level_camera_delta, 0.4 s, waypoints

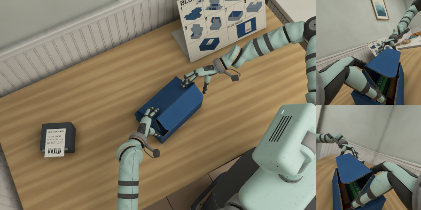R 123 1175 593, -40 78 -49, -91 -41 9, 81, tips 14 -7 104, 19 87 105, 4 86 106. L -23 1175 449, 49 78 38, 7 41 -91, 81, tips 14 8 104, 18 -88 105, 4 -86 105. Base. Camera 1323, -2 91 41, 100 2 0

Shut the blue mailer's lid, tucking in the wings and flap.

R502494494492534457498t499500499i499498500m500500500 L506494496458466492500t499500500i500501501m500500500 B500500500
